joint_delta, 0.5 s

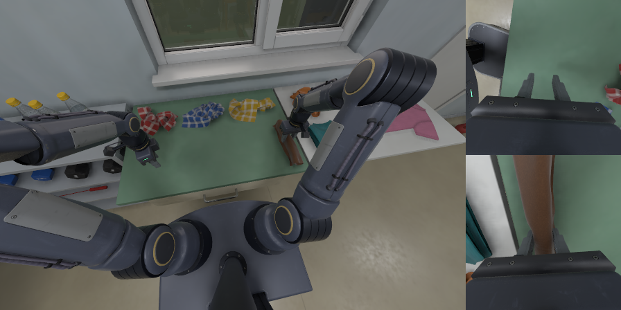R joints 5 30 -20 103 -13 42 -14, 434 -360 801, -1 0 -100, -3 100 0, 35. L joints -5 15 -6 117 -24 50 -60, 381 243 872, 0 0 -100, 97 26 0, 36. Torso joints 435. Base. Head -10 60. Camera 38 -12 1432, 49 -9 -87, -18 -98 0

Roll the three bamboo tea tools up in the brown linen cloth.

R473475513511481525481497 B500500500
